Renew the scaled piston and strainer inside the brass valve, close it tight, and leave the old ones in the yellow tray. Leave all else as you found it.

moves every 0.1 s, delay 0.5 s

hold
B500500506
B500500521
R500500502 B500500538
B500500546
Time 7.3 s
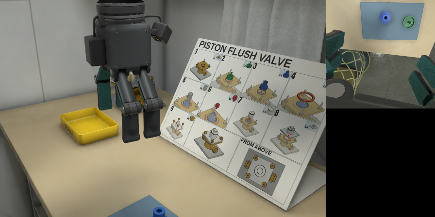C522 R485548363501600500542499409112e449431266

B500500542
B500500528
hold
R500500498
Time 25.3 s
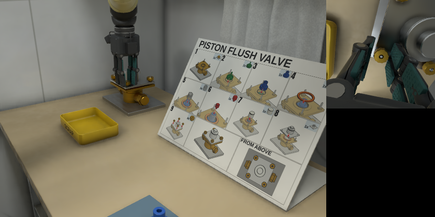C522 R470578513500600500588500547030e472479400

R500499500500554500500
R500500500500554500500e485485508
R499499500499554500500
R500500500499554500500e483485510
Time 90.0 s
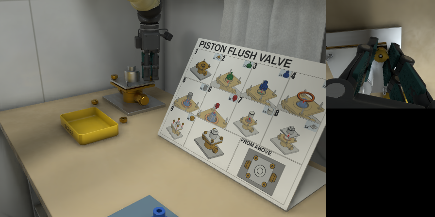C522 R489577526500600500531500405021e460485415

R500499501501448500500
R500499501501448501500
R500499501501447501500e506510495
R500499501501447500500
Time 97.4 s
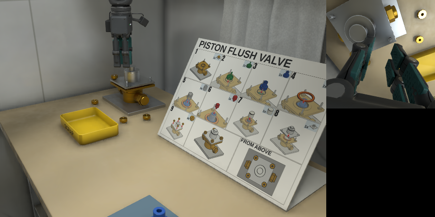C522 R467563519500600500487500401031e443453414

R497499503500504500500e518522494
R485500518500521500500e496514513
R475501532500536500500e477507529
R475501532499536500500e475508529
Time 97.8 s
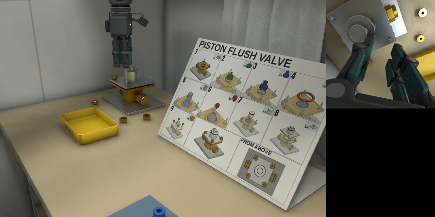C522 R467563519500600500486500401031e454460409

R482502523500528500500e481506521
R492501511501515500500e490502510
hold
hold
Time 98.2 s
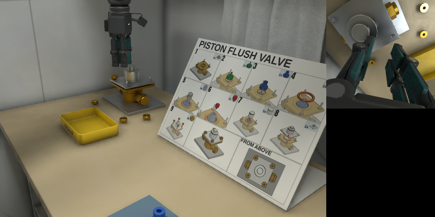C522 R465563522500600500472500404031e460468408

hold
R501509500
R501517500
R500523501
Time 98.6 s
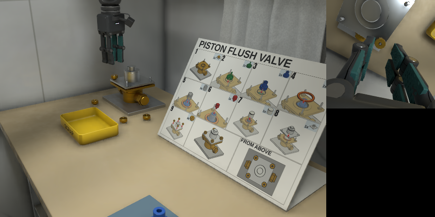C522 R457564532500600500436500423031e451471418

R500523500e502513505
R500522500e502513504
R500519500e502511503
R500511500e501506502
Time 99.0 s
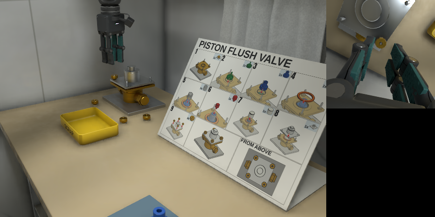C522 R457565532500600501436500423031e451471418

Re500501501
R501499499
hold
hold
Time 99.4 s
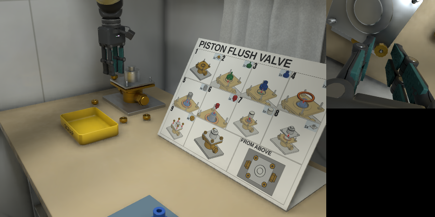C522 R457575533500600500436500423031e452477420

R500500500500500500483
hold
hold
R500500501
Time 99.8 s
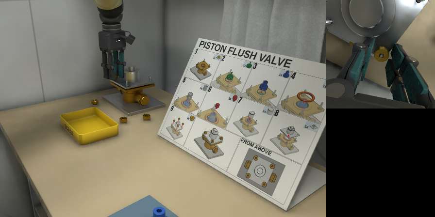C522 R457578532500600501436500423031e452478420

hold
R500500501500500499492
hold
R500500501500500500500
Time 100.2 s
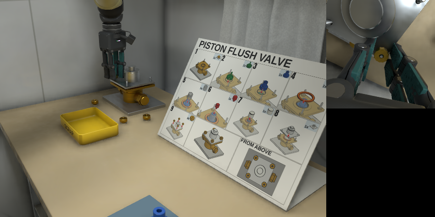C522 R457578532500600500436500423022e452478420

hold
R500500501500496500500
R500500501500478500500e506507497
R500500501500458500500
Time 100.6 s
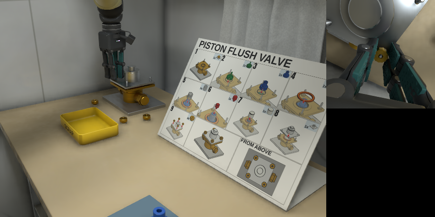C522 R457578532500600500436500423021e452478420

R500500501501450500500e511513495
R500500501501448500500
R500500501501448500500e510514497
R500500501501448500500
R500500501501448501500e509513496
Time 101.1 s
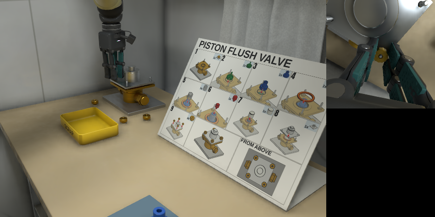C522 R457578532500600500448500415021e453479420

R500500501501448501500
R500500501501448500500e507512497
R500500501501447500500
R500500501501448501500e506511497
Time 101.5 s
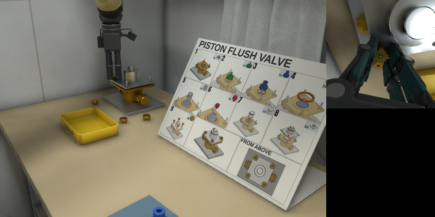C522 R457578532501600500523500403021e457484418

R500500501501448501500e507513496
R500500501501447501500
R500500501501447500500e505510497
R500500501501448500500
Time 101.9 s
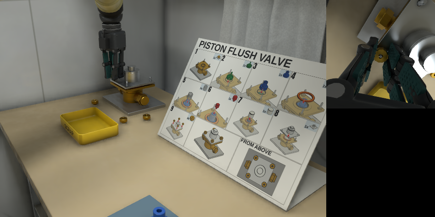C522 R457578532500600499585499448021e460489417

R500500501501448500500e504510499
R500500501501448500500
R500500501501449501500e504510498
R500500501501450501500e506517498
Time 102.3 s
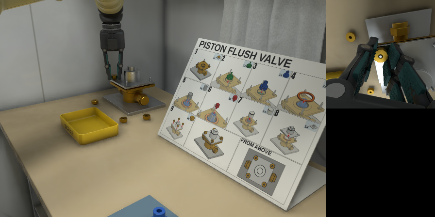C522 R458578532500600499597500524021e462494416

R500499501501450500500e506517497
R500499501501450500500
R500500501501450501500
R500500501501450500500e502505499
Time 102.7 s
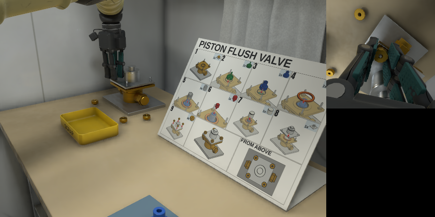C522 R458578532501600499551500586021e463497415

R500500501501450500500e503509498
R500500501501450500500
R500500501501460500500e502505498
R500500501501480501500
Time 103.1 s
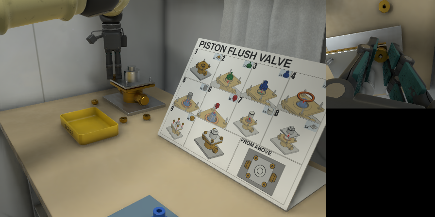C522 R458578532501600499477501597021e465503414

hold
hold
R500500501500502500510
R499500501500508500509
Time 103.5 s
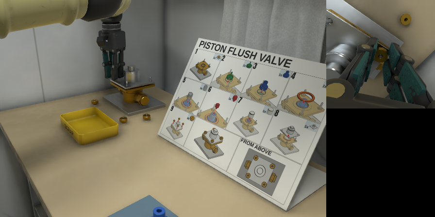C522 R458578532501600499416501555021e466505414

R499500501500525500500e497489501
R499499500500541500500
R499498500500548500500e499493499
R500499500500549500500
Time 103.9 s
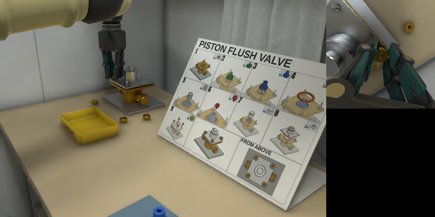C522 R458578532501600499408501539021e466506414

R500501500500549500500e499494499
R499500500500551500500
R500499500500552500500e498493501
R500499500500551500500
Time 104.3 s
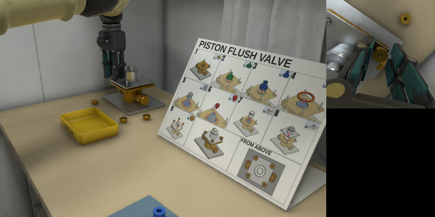C522 R458578532501600499428501570030e465502414

R500500500500551500500e498494501
R500499500499552500500
R500499500499552500500e496492502
R500499500500551500500
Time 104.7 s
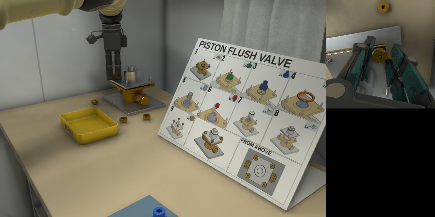C522 R457578532500600500497500600030e464499415

R500500500500551500500e497492501
R500500499500552500500
R499500500500551500500e496491502
R499499500500551500500
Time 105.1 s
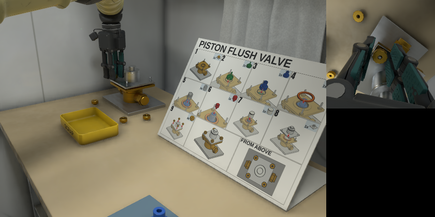C522 R457578532500600500569500572030e463496415

R500500500499551500500e494491502
R501499500499551500500
R500500500500552500500e494489502
R499499500500552500500
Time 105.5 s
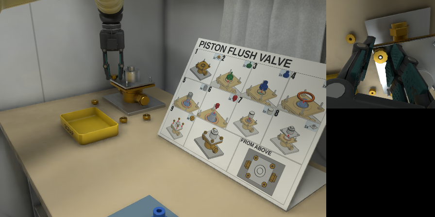C522 R457578532500600500600500501030e461492416

R500500500500551500500e493489502
R500499500500551500500
R500500500500551500500e491489504
R500499500500536500500
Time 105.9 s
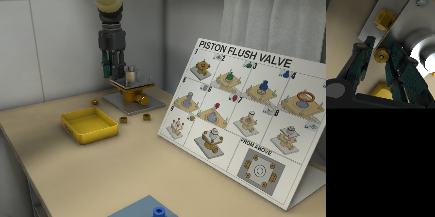C522 R457578533500600500571499430030e459487417

R500500499500514500488
R501499500500500500500
R500500500500495500500
R500499501500480500500
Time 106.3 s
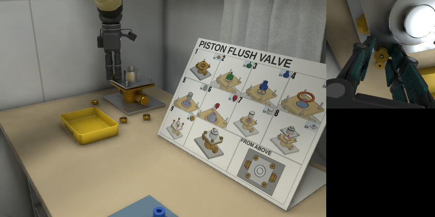C522 R457578533500600500500500400030e455482419

R500499501500460500500e508510496
R500499501501450500500
R500499501501448501500e510513496
R500499501501448500500
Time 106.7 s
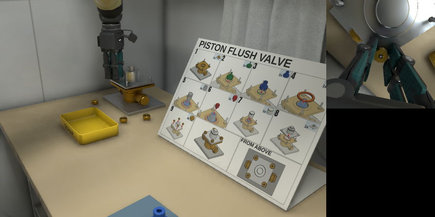C522 R457578532500600500469500405022e454480419

R500499501501447500500e509513496
R500499501501447500500
R500499501501447501500e507513498
R500499501501448501500
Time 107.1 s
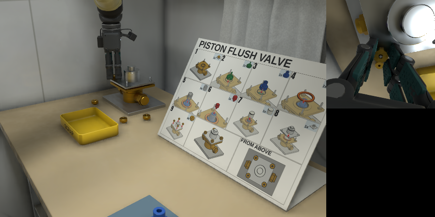C522 R457578532501600500519500402021e456483418

R500499501501448500500e507513497
R500499501501447500500
R500499501501447500500
R500499501501447500500e505511498
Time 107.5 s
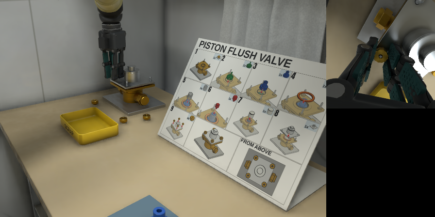C522 R457578532501600500583499445021e460488417

R500499501501447500500
R500499501501447501500e504509498
R500499501501448501500e504509498
R500499501501448500500e504511499
